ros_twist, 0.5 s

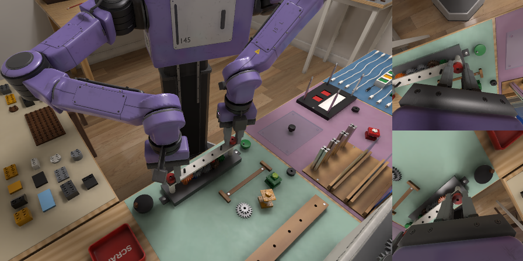R 478 -208 889, 0 0 -100, -18 -98 0, 24. L 406 -4 890, 0 0 -100, 18 98 0, 23. Base. Camera 829 -254 1404, -67 22 -71, 31 95 0

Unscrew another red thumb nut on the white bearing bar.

right_twist: {linear: {x: 0.002, y: 0.000, z: 0.000}, angular: {x: 0.00, y: 0.00, z: 2.26}}
right_gripper: {position: 0.000}
left_twist: {linear: {x: 0.000, y: 0.000, z: 0.001}, angular: {x: 0.00, y: 0.01, z: 2.25}}
left_gripper: {position: 0.000}
cmd_vel: {linear: {x: 0.000, y: 0.000}, angular: {z: 0.000}}
